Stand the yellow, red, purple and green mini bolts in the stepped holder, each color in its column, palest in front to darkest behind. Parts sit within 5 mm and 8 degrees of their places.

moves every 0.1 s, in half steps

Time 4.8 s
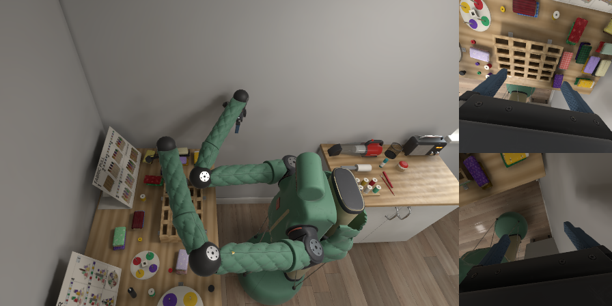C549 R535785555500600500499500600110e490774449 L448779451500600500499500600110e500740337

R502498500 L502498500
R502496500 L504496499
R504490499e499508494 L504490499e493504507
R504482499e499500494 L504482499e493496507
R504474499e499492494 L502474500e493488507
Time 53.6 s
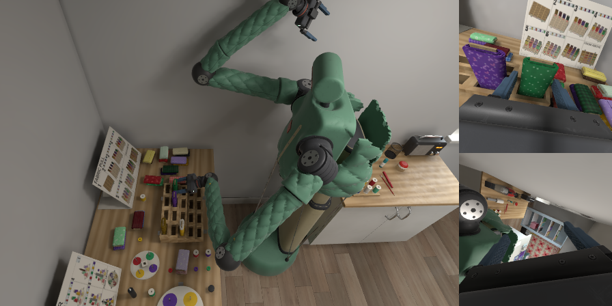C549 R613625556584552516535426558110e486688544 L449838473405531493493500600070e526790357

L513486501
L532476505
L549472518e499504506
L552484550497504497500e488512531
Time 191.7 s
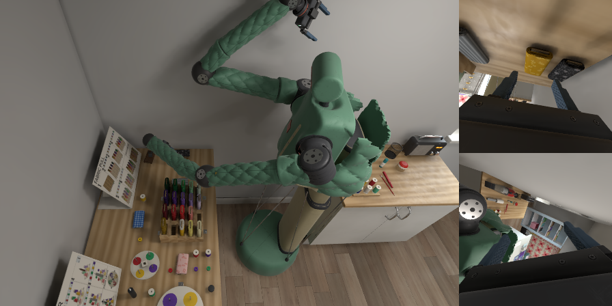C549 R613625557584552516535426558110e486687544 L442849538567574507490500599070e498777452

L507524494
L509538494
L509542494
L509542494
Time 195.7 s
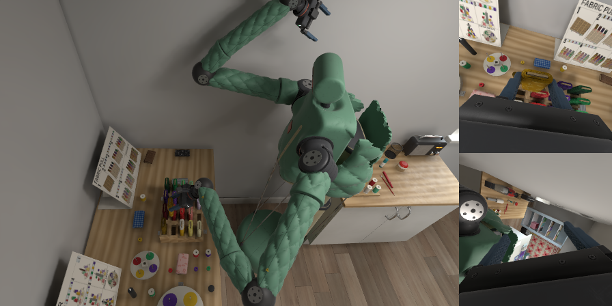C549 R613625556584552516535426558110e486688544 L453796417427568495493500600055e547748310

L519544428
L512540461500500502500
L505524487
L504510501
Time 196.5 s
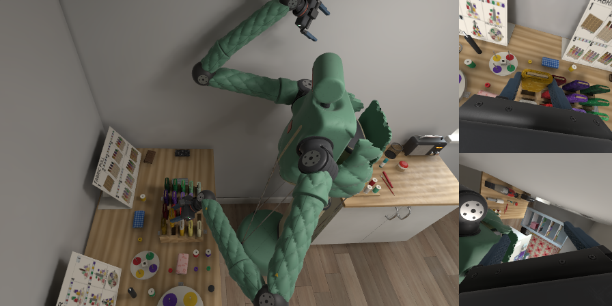C549 R613625556584552516535426558110e486688544 L455804409426567495493500600055e557745304

L502496502
hold
hold
L503514503
L503534505
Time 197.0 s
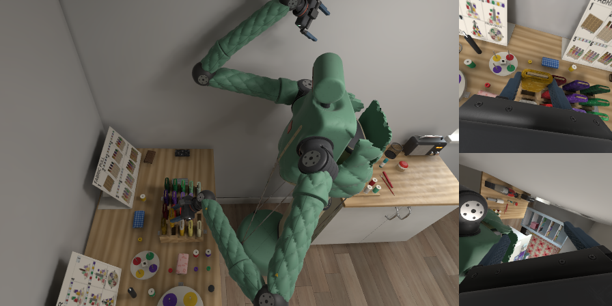C549 R613625556584552516535426558110e486688544 L455805409426567495493500600055e556746305

L503558505
L501572504498500500500e489532517
L501574504e489532517
L502568502e493532516
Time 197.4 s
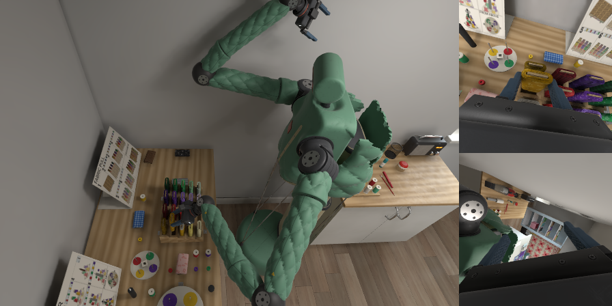C549 R613625556584552516535426558110e486688544 L454819410426567494493500600055e556752307

L504558501e495528513
L502544502
L502532502
L502524502
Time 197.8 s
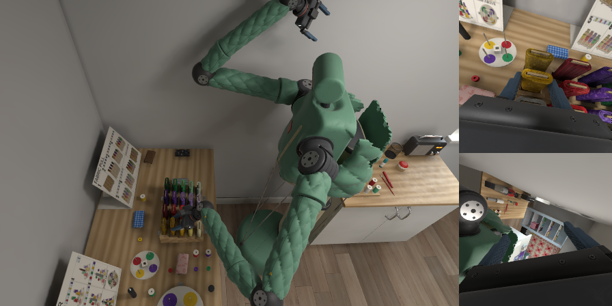C549 R613625556584552516535426558110e486688544 L454830410426567494493500600055e556756309

L503512503
L502506502500500500515
hold
hold
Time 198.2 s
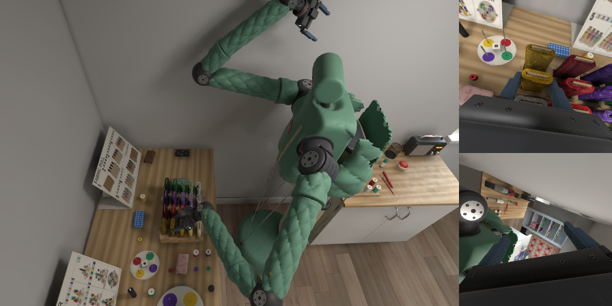C549 R613625556584552516535426558110e486688544 L455832410426567494493500600065e556757309

hold
L502496502
L505490503
L507478503
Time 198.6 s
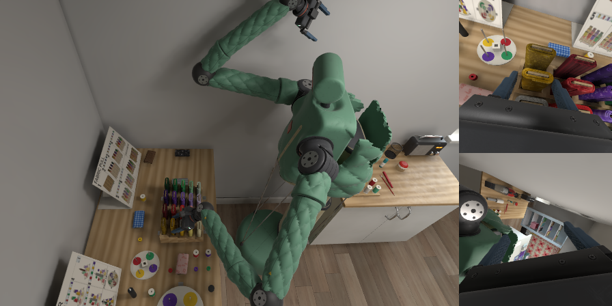C549 R613625556584552516535426558110e486688544 L455832410426567494493500600070e556757309

L502450502
L497422497498502498500
L492416483490516490500
L491426469481530480500
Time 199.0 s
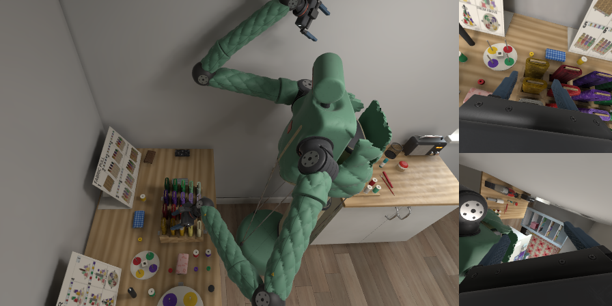C549 R613625556584552516535426558110e486688544 L454820409428569496497503600070e556750306

L501454457473542471500e504422472
L512478452470548466494
L521500448468550464500
L528518451468550464500
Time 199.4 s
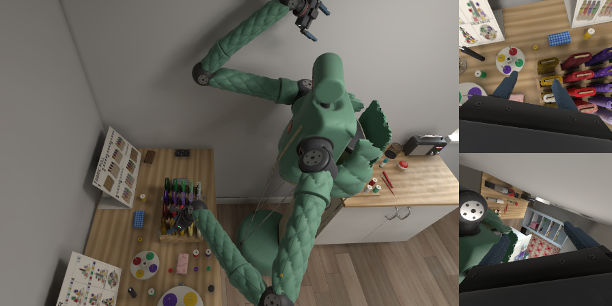C549 R613625556584552516535426558110e486688544 L455814399444583501531520593070e559736301

L533532454466552465500
L533540456463554463500
L532546460463554463500
L533554462462556459500
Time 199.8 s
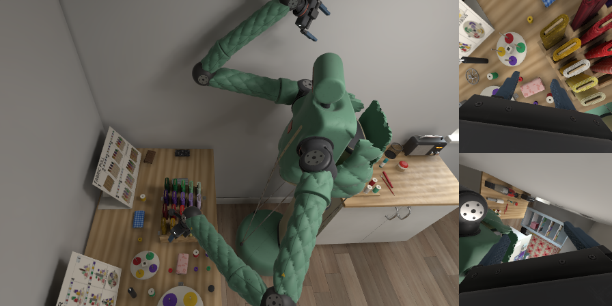C549 R613625556584552516535426558110e486688544 L461823389466594495568528568064e558733300

L530556467462558459500
L528558471463558461500e449518528
L528560471460558460500
L525558474463556461500
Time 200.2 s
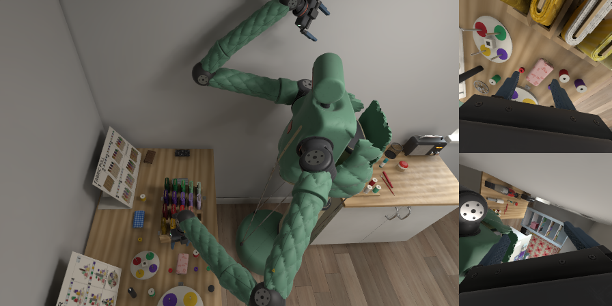C549 R613625556584552516535426558110e486688544 L467836382489597479595517527064e550736305

L522560477468548466500
L516558480474538475500
L512546489484522485500
L507526496
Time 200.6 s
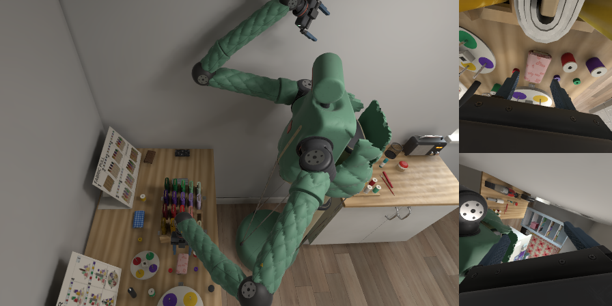C549 R613625556584552516535426558110e486688544 L470848378499593463600500498064e543741310

L506512499498502498500
hold
hold
hold
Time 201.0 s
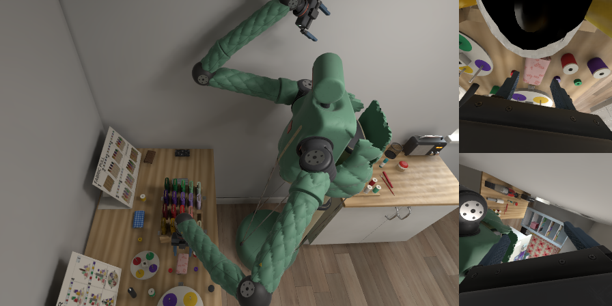C549 R613625556584552516535426558110e486688544 L470849378499593462600500497064e542742311

L501510504
L503526503
L503540503502500502500
L502544502e485518516
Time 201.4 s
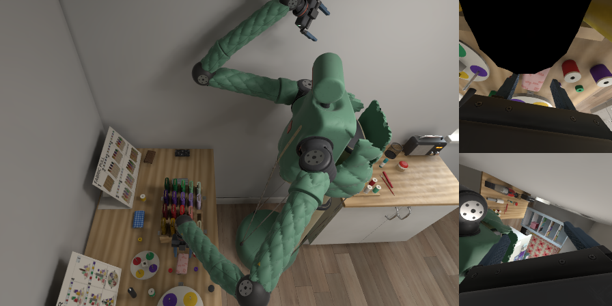C549 R613625556584552516535426558110e486688544 L470856378499593463600500497064e542744312

L502542502
L502534502
L502520502
L502510502500500500460
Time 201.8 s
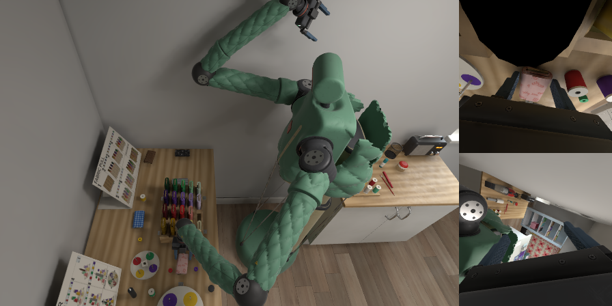C549 R613625556584552516535426558110e486688544 L470863378499593463600500497064e540747314

L503502503500500500460
L503498503500500500460
L502496502500500500460
L500494502498500500490
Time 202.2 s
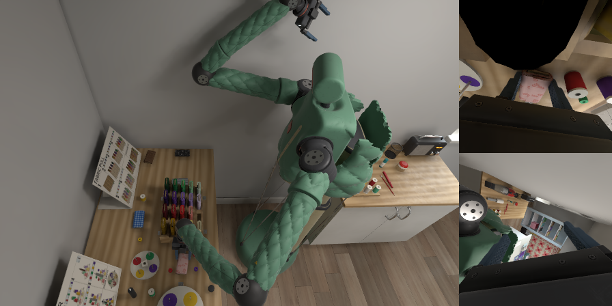C549 R613625556584552516535426558110e486688544 L470863378499593463600500497055e540747314

L500486502498500500490
L502472502500500502490
L504438501502498502500
L507406503505494505500
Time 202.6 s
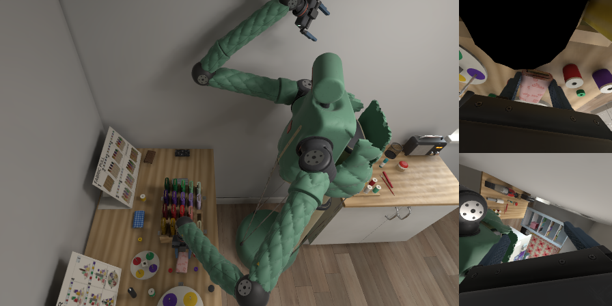C549 R613625556584552516535426558110e486688544 L470855378498593464600501498055e542745312

L507384513516482517500
L507382523527468531500e554448455
L509384539538458541500
L511392551543454546500
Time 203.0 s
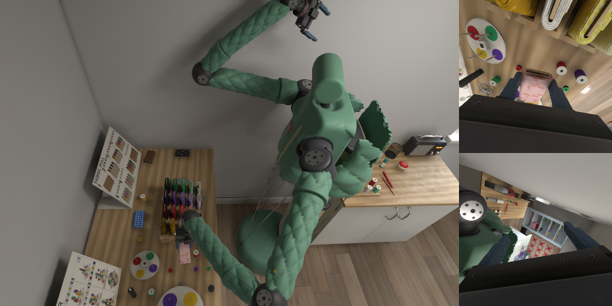C549 R613625556584552516535426558110e486688544 L472832383483597481595521524055e553734303

L512400565545452547500
L513410575545454547500
L514424583542456544500
L518434588542456544500
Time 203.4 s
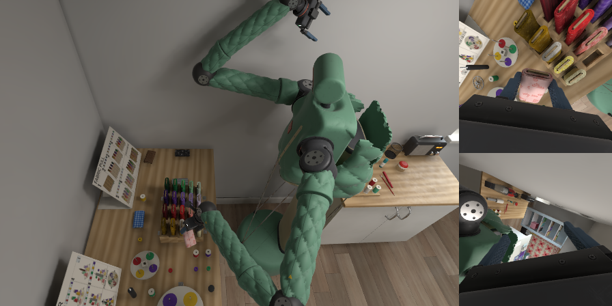C549 R613625556584552516535426558110e486688545 L474815398455589501571535561055e565730297

L518448592540458542500
L521458596540458542500e481540516
L524470599540456542500
L526480599541456544500
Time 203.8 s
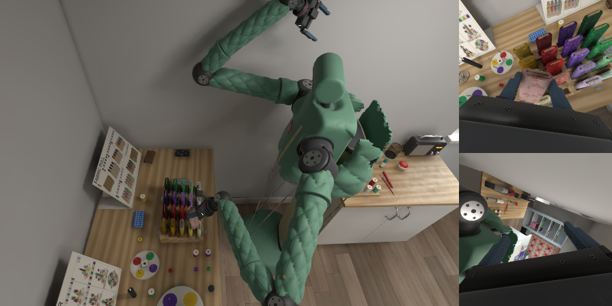C549 R613625556584552516535426558110e486688544 L479807418430571506538530588055e562737300

L528496598541456546500
L530512592541456546500
L530540569540456542500e479638570
L526564543535460539500e498624564
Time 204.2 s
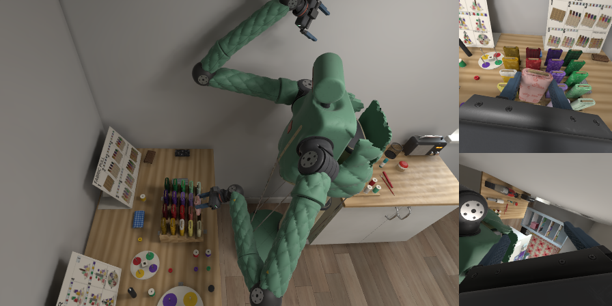C549 R613625557584552516535426558110e486688544 L484812434411546498502509600055e556764312

L520584514524474527500e516588544
L514588497514486515500e522554524
L508566490e514524509
L505538495
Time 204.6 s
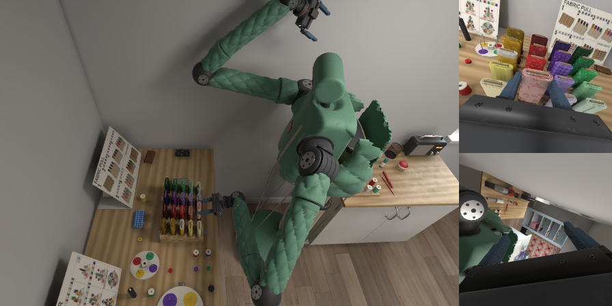C549 R613625556584552516535426558110e486688544 L486828433407537493492499600055e560777318

L502514500
hold
hold
hold
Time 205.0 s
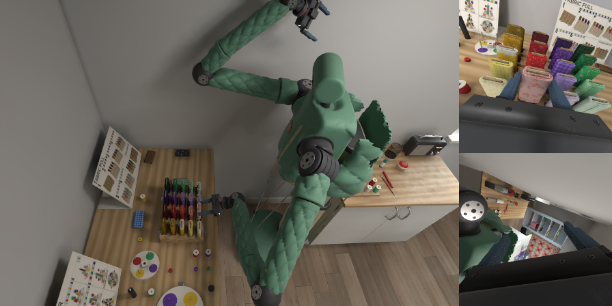C549 R613625557584552516535426558110e486689544 L486829433408538493492500600055e560778318

L502506502
L502516502
L504528501
L504534501
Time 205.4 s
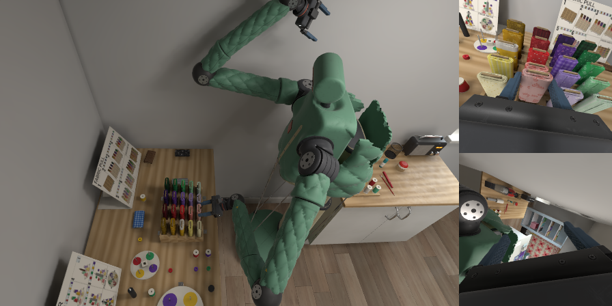C549 R613625556584552516535426558110e486688544 L486834433408538493492500600055e561779319

L502536502
L500528502e494508510
L503522503e492506508
L502516502
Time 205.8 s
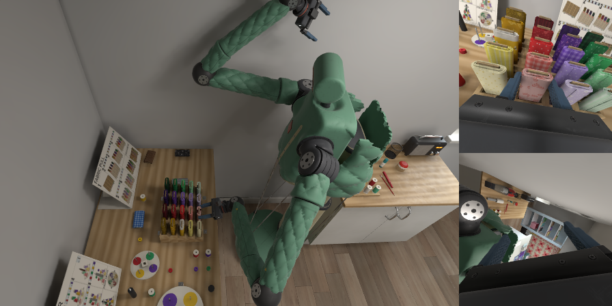C549 R613625556584552516535426558110e486689544 L486840433408538493492500600055e561781320

L502510502
L502504502498500502515
hold
L500500502500500500500
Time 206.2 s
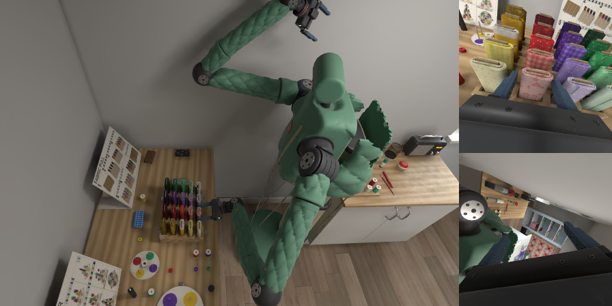C549 R613625556584552516535426558110e486689544 L486841433407537493492500600070e562782321

hold
L502496502
L506490501
L509476502
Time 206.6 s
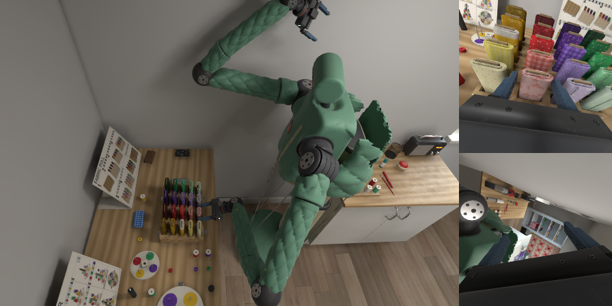C549 R613625556584552516535426558110e486689544 L486841433407537493492500600070e562782321

L513446501
L516416500e494470483
L509388494e490452474
L495374485e487442470
